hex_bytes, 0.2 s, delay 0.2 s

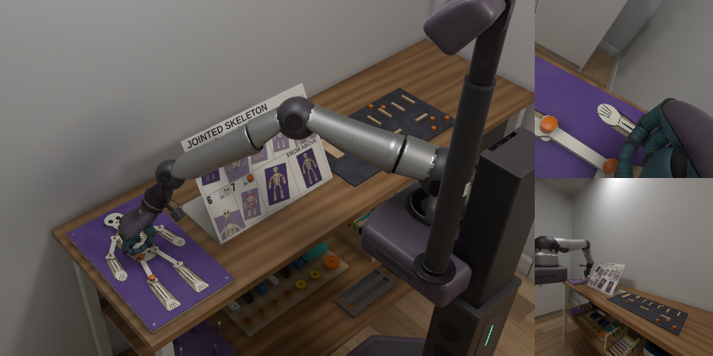R -324 1322 1198, 0 100 0, -88 0 -48, 0, tips 17 40 106, 19 50 107, 7 46 60, -10 44 54, -22 43 49. Base. Camera 1364, 0 66 75, 100 0 0

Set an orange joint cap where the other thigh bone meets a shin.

85B7AF70E800800800E528027598217ED8BF80E7F37DF8878027D985E8097F7854800800800
